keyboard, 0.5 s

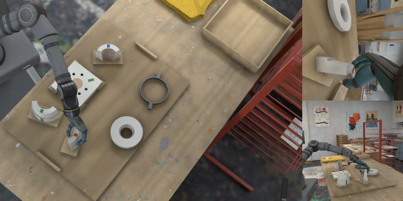R -104 1745 443, -35 79 -51, 82 -1 -58, 38, tips 13 14 104, 18 65 105, 4 65 105. Base. Camera 1847, 11 94 33, 99 -12 0

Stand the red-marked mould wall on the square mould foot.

> x23 thumb 0 12 0 index 0 -11 0 middle 0 -11 0
